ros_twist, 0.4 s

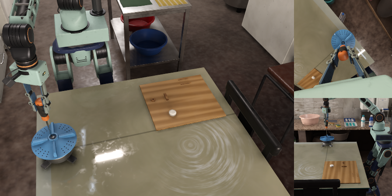R 633 -164 296, 5 -3 -100, -46 -89 0, 31. Base. Camera 1370 12 1009, -68 20 -71, 26 96 2

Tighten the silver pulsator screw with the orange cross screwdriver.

twist: {linear: {x: 0.003, y: 0.003, z: 0.000}, angular: {x: 0.00, y: -0.02, z: 2.19}}
gripper: {position: 0.000}
cmd_vel: {linear: {x: 0.000, y: 0.000}, angular: {z: 0.000}}
